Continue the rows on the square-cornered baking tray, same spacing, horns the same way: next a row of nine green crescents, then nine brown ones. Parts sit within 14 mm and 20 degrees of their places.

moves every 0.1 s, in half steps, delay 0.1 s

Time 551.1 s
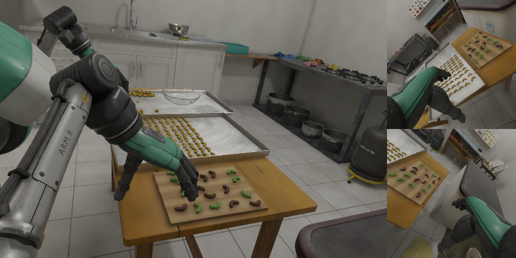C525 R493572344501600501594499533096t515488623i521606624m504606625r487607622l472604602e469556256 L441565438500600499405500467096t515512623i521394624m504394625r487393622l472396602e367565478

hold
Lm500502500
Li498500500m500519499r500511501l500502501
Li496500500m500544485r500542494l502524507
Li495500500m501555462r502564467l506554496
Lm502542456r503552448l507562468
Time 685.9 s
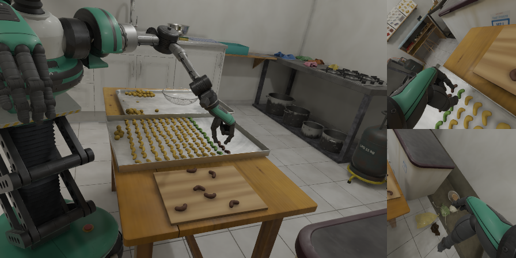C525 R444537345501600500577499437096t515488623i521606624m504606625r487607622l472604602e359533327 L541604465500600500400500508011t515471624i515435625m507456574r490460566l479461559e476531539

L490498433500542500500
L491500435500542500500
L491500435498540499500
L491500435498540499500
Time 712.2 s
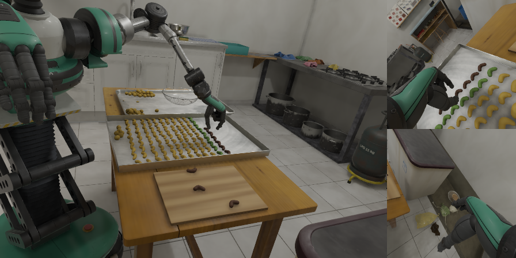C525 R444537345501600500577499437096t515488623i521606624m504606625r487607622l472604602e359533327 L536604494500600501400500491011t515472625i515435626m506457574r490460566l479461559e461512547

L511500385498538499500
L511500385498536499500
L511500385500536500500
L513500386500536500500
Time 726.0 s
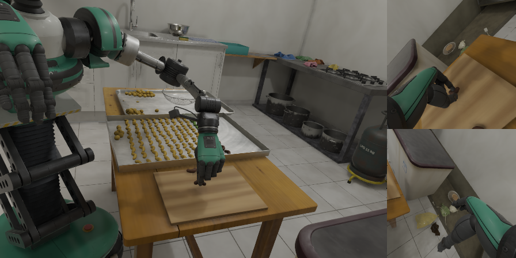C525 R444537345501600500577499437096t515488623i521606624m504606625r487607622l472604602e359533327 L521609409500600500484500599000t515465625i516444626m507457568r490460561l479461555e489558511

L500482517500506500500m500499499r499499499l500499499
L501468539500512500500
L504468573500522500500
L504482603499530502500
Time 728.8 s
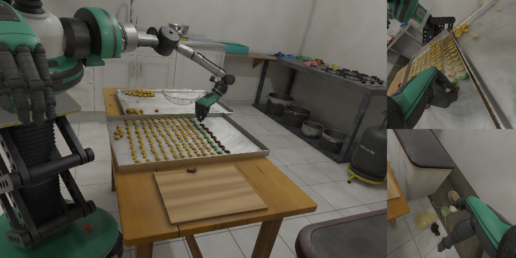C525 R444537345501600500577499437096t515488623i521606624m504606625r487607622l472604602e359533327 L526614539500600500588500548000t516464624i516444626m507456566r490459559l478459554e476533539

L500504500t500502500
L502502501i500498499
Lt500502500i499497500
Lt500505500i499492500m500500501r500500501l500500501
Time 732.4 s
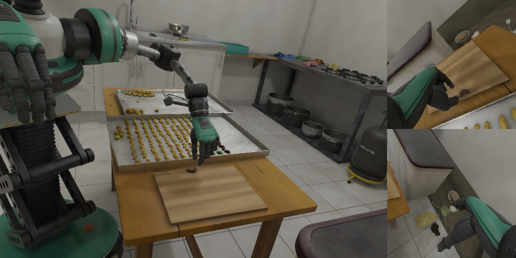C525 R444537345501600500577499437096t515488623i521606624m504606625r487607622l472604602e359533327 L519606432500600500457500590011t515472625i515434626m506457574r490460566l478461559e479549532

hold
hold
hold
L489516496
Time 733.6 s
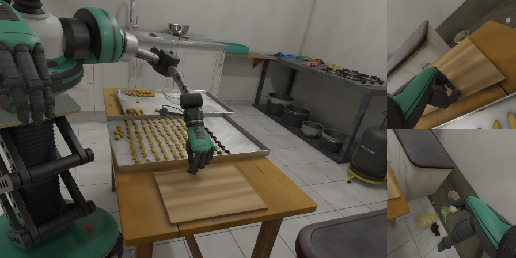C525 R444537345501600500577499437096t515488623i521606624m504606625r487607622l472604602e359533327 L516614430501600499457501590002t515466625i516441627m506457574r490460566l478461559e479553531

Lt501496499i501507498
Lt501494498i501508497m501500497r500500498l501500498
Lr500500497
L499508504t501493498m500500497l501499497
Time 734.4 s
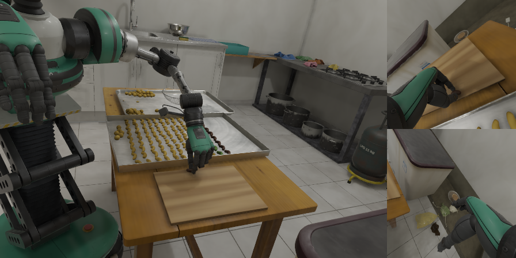C525 R444537345501600500577499437096t515488623i521606624m504606625r487607622l472604602e359533327 L516614430500600500457500590000t515465625i516444626m506457569r490460561l479460555e479553531

L500472500t500494498m500499498r500499498l500499498
L500482500
hold
hold
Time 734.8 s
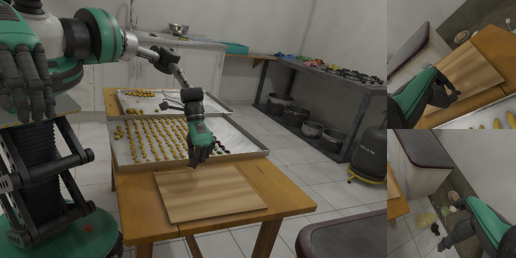C525 R444537345501600500577499437096t515488623i521606624m504606625r487607622l472604602e359533327 L516609430500600500457500590000t515465624i516444626m506456567r490459559l478459553e479551532

hold
L502482513500494500500
L502468530500488500500
L504468561500478500500
L504482586500468500500
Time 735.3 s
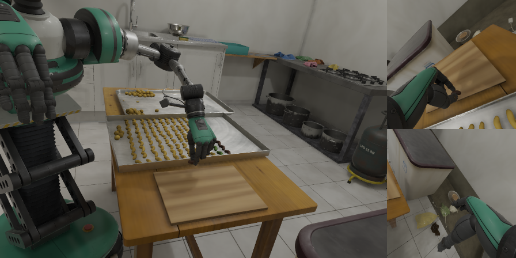C525 R444537345501600500577499437096t515488623i521606624m504606625r487607622l472604602e359533327 L516606433500600500453500588000t515465624i516444626m506456567r490459559l478459553e479546534

L503490599500462500500e472332520
L502496603500462500500e460362511
L504498603500460500500
L506500604499460502500
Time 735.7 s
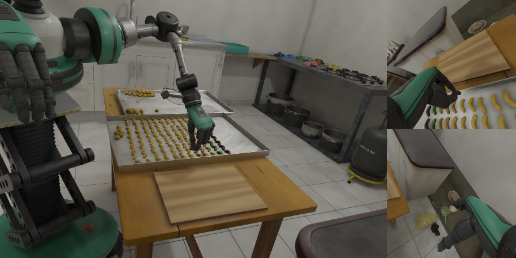C525 R444537345501600500577499437096t515488623i521606624m504606625r487607622l472604602e359533327 L517604451501600500433501575000t514465624i516445626m506456567r490459559l478459553e473516539

L506498604499460502500t501494498i501505498r500499500
L506500604502460501500t502495499l501500501
L504500603502460501500t501496499m500500501
L504500603502460501500t501495499r500500501
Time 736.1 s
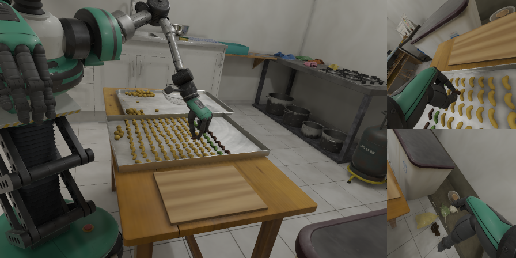C525 R444537345501600500577499437096t515488623i521606624m504606625r487607622l472604602e359533327 L518604470500600499417501556000t515465624i516445626m506456567r490459559l478459553e462503542

L506500604502460501500i500504499
L506500604502460501500
L506500604502460501500
L506500604502460501500
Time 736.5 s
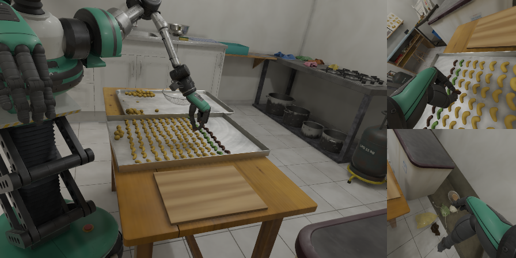C525 R444537345501600500577499437096t515488623i521606624m504606625r487607622l472604602e359533327 L519604493500600499404500527000t515465624i516444626m506456568r490458560l479459554e452499545

L506500604503460499500
L504500603503460499500
L504498603502460501500
L506498604500460500500
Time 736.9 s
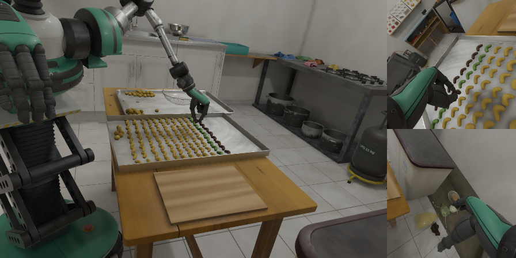C525 R444537345501600500577499437096t515488623i521606624m504606625r487607622l472604602e359533327 L520604514500600500400500499000t515465624i516444626m506456568r490459560l479459554e445497547

L506500604500460500500
L507500602502462501500
L505506599502464501500
L504516591502468501500
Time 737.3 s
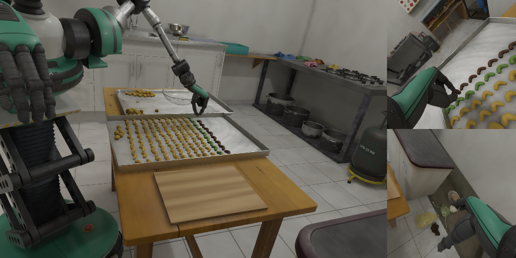C525 R444537345501600500577499437096t515488623i521606624m504606625r487607622l472604602e359533327 L521604535500600499404500471000t515465624i516444626m506456568r490459560l479459554e441496547

L503536563500480500500
L503550535
L502548513
L501536503503500499500t500497499i501504499
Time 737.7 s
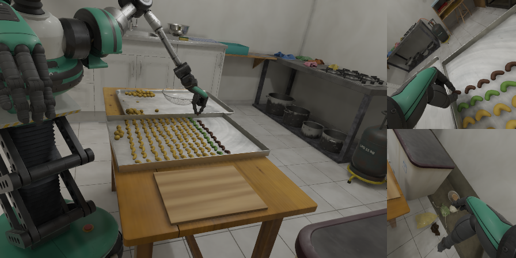C525 R444537345501600500577499437096t515488623i521606624m504606625r487607622l472604602e359533327 L522609548500600499410499457000t515465624i516444626m506456568r490458560l479459554e443500549

L498520499t500499500i500501500
L499510497t500501500i500499500
L500504500t500501500i500499500
L502502501t500502500i500498500
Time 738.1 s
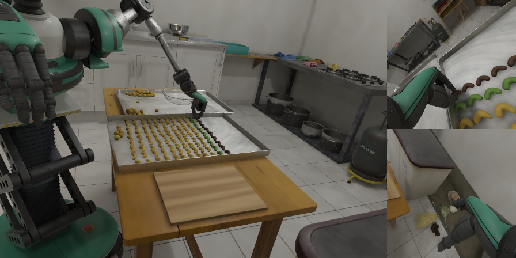C525 R444537345501600500577499437096t515488623i521606624m504606625r487607622l472604602e359533327 L522616549500600500410500457001t515465625i516443626m506456568r490458560l479459554e444505551

Lt500503500i499497500
Lt500506500i499493500m500500501r500500501l500500501
L500498500t500504500i499494499m500500502r500501503l500501502
Lt500501500m500500502r500501504l500501504
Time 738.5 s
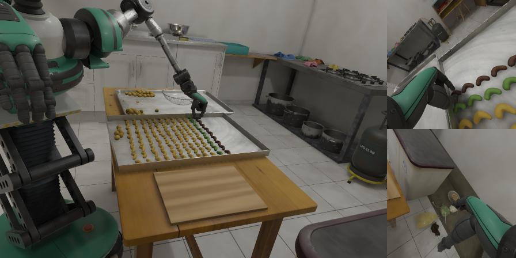C525 R444537345501600500577499437096t515488623i521606624m504606625r487607622l472604602e359533327 L522616549500600500410500457006t515469625i515440626m506456568r490459560l479459554e445505551

Lm500500502r500502503l500502503
L500486500t500501500i500498500m500500502r500500502l500501502
L500464500i500498500m500500502r500500502l500500502
L501436498m500500502
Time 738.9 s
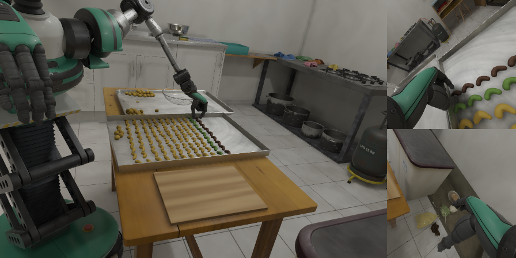C525 R444537345501600500577499437096t515488623i521606624m504606625r487607622l472604602e359533327 L522615549500600500410500457009t515470625i515436625m507456571r490460564l479461558e444505551

L503410492
L509398480t500505500i500495500m500500502
L518398462t501510500i500490500
L524412443t501511500i500489500m500501501
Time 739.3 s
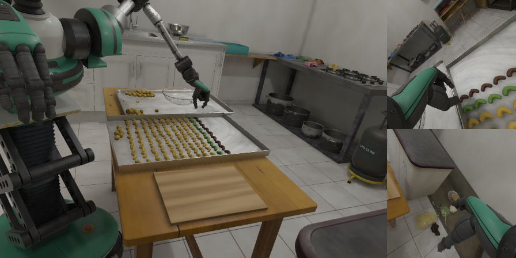C525 R444537345501600500577499437096t515488623i521606624m504606625r487607622l472604602e359533327 L523599548501600500410501457013t515473625i515434625m507456573r490460566l478461560e441491545

L529428430t500507500e504458463
L528450433e498492495
L522468449498498499500e493516519
L513484469e495522521
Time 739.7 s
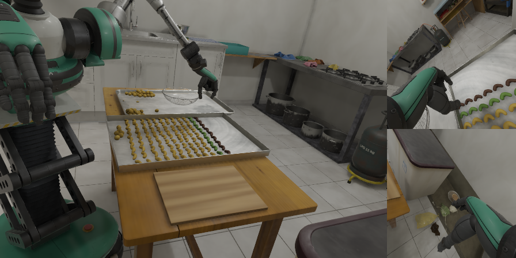C525 R444537345501600500577499437096t515488623i521606624m504606625r487607622l472604602e359533327 L528584535500600501410501457028t515483625i515423625m507456574r490460566l478461560e441482537

hold
L501498496
hold
hold
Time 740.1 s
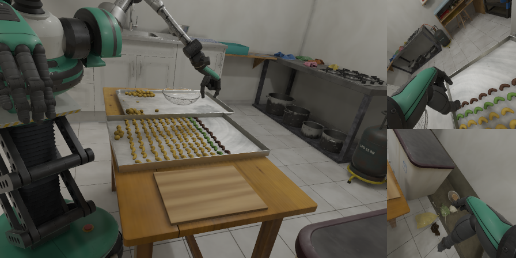C525 R444537345501600500577499437096t515488623i521606624m504606625r487607622l472604602e359533327 L530582531500600500410500456028t515483625i515423625m507456574r490460566l478461560e441485540

hold
hold
hold
hold
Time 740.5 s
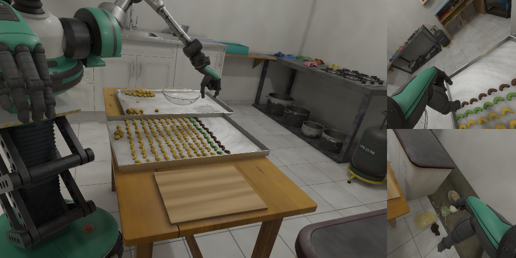C525 R444537345501600500577499437096t515488623i521606624m504606625r487607622l472604602e359533327 L530582531500600500410500456028t515483625i515423625m507456574r490460566l478461560e441485540

hold
hold
hold
hold
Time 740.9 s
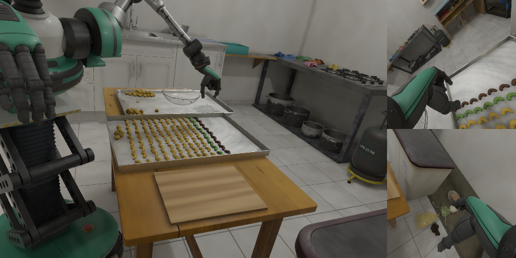C525 R444537345501600500577499437096t515488623i521606624m504606625r487607622l472604602e359533327 L530582531500600500410500456028t515483625i515423625m507456574r490460566l478461560e441485540

done
